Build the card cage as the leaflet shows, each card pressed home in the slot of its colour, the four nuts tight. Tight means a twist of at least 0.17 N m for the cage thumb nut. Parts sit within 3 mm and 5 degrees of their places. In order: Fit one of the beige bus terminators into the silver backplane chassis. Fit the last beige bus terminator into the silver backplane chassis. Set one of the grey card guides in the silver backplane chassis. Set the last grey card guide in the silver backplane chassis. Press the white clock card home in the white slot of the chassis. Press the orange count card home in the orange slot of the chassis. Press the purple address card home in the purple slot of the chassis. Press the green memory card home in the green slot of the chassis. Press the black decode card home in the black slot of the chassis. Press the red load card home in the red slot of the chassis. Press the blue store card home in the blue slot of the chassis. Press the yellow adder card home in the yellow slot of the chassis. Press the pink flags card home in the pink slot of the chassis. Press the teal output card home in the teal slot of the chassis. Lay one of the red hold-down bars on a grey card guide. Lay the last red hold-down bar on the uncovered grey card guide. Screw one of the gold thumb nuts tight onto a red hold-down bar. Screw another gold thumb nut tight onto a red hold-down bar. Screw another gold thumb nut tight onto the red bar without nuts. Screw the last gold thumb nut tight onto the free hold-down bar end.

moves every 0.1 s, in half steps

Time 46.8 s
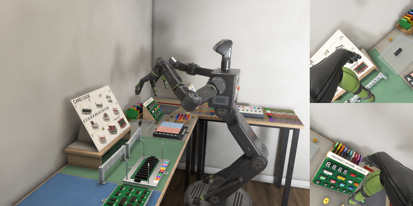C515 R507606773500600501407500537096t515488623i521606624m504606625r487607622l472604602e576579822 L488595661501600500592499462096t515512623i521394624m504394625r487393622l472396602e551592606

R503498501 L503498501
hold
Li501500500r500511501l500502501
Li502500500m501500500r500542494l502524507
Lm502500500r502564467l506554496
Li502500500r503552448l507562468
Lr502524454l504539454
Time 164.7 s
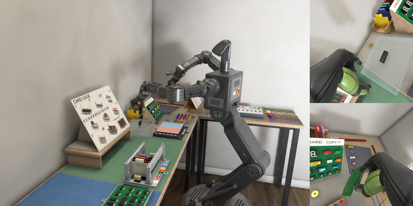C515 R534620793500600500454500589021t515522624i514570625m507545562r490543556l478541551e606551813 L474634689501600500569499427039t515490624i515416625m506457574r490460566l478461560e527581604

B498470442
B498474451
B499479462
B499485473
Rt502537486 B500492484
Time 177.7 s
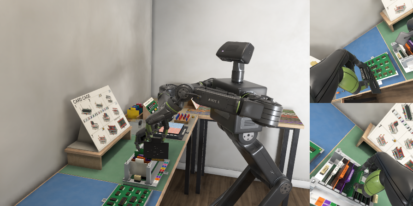C515 R488643557500600500403500525021t515522624i514570625m507545562r490543556l478541551e518586627 L504603498500600500600500490021t515479624i515431625m506455563r489458556l478458551e601568478

R501544502
R504530503
R504520503
R502524504e504524498
R502524504e504526503
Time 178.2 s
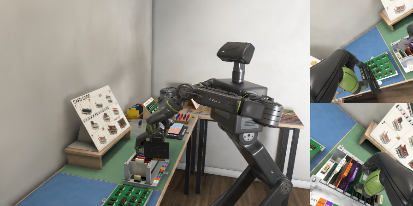C515 R488647557499600500403499525020t514522624i514570625m507545562r490543556l478541551e519591627 L505603498500600500600500490021t515479624i515431625m506455563r489458556l478458551e601568478

hold
hold
hold
R504508503t503529491i505473490
R504498503t501510498i502490498
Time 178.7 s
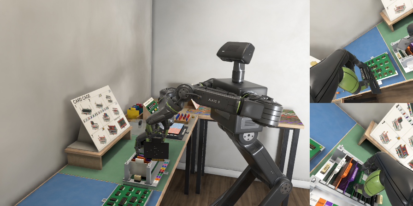C515 R488647557500600500403500526021t515521624i515569625m507545562r490543556l478541551e519592627 L505603498500600500600500490021t515479624i515431625m506455563r489458556l478458551e601568478

R504496503499498498500t500499500i500501500
R504492503t499497500i499503500 L502498508
R504466503t500496500i500505500 L497504538500502500500
R501438511500498500500t500488500i500514500m500499505r500500503l500500503 L488514574500506500500
R490442546500490500500t501490500m500499506r500499504l500499503 L480522605500508500500
